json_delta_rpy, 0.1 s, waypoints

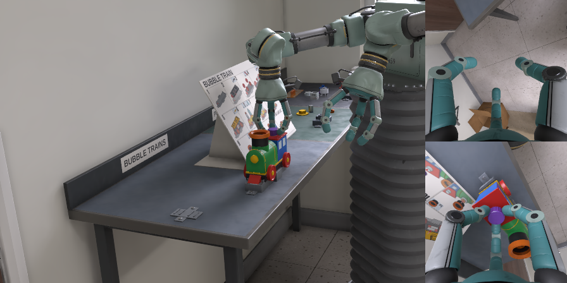R 487 -47 128, -2 0 -100, 36 93 -1, 24, tips 0 -20 146, 18 10 146, -17 10 146. L 457 299 200, 45 8 -89, -62 -69 -37, 73, tips 0 45 147, 39 -22 146, -39 -22 147. Base. Camera 1082 1353 566, -27 -92 -29, -95 31 -7

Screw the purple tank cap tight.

{"right": {"position": {"x": 0.5, "y": -0.3, "z": -0.1}, "rotation": {"roll": 0.0, "pitch": 0.2, "yaw": -0.1}, "grip": 0.07, "thumb": {"thumb_x": 0.0, "thumb_y": 1.1, "thumb_z": -1.0}, "index": {"index_x": -2.0, "index_y": 0.0, "index_z": -1.0}, "middle": {"middle_x": 1.0, "middle_y": -2.0, "middle_z": -1.0}}, "left": {"position": {"x": 0.5, "y": 0.1, "z": -0.3}, "thumb": {"thumb_x": 0.0, "thumb_y": 0.2, "thumb_z": 0.0}, "index": {"index_x": 0.3, "index_y": -0.1, "index_z": 0.0}, "middle": {"middle_x": -0.5, "middle_y": 0.0, "middle_z": -0.2}}, "base": {"forward": 0.1, "left": 0.2, "turn_left": 0.1}}
